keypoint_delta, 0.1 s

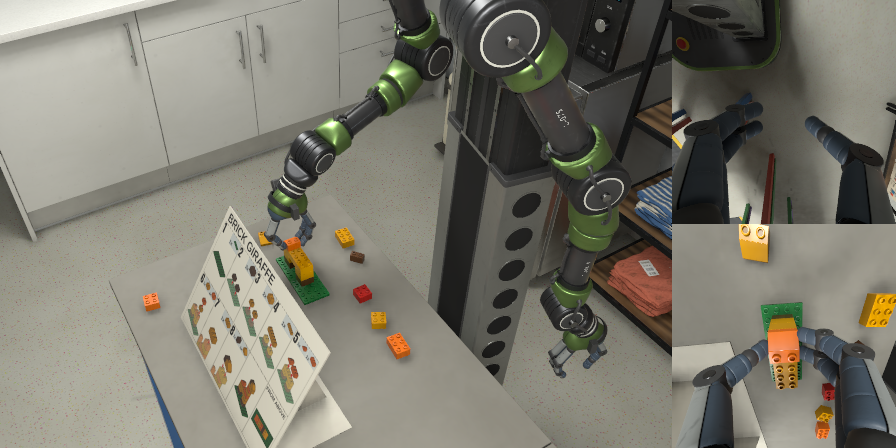R -119 1106 1142, 2 100 0, 87 -2 49, 26, tips 0 -22 144, 12 22 146, -12 21 146. L 517 1302 928, 2 100 0, 98 -2 20, 46, tips 0 32 145, 12 -31 147, -12 -31 147. Base. Camera 1985, -1 68 73, 100 2 0

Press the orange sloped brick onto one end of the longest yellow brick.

R499500499498500499505499504t500497500i500502500m500502500 L500499500496501499505501501t500500500i500500500m500500500
